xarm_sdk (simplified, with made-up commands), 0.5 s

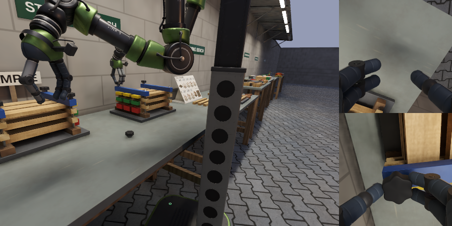R 578 -207 212, -4 0 -100, -95 29 3, 30, tips 0 -23 144, 12 24 147, -12 25 146. L 296 477 258, 0 0 -100, -9 100 0, 37, tips 0 28 145, 12 -26 146, -12 -27 147. Base. Camera -139 798 354, 31 -91 -28, -94 -34 4
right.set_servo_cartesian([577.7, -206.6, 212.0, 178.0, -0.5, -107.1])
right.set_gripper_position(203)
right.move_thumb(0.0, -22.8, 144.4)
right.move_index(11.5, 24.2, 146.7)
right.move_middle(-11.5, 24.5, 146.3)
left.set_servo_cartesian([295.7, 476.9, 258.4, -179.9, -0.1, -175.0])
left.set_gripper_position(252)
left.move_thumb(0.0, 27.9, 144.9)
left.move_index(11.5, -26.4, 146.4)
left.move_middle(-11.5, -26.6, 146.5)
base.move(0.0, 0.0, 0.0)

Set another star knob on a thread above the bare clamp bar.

right.set_servo_cartesian([577.6, -208.1, 209.2, 178.5, -0.5, -144.7])
right.set_gripper_position(104)
right.move_thumb(0.0, -3.0, 136.7)
right.move_index(11.5, 6.7, 141.1)
right.move_middle(-11.5, 6.6, 140.4)
left.set_servo_cartesian([295.8, 476.9, 258.4, -180.0, -0.1, -175.0])
left.set_gripper_position(253)
left.move_thumb(0.0, 28.0, 144.9)
left.move_index(11.5, -25.9, 146.4)
left.move_middle(-11.5, -26.1, 146.4)
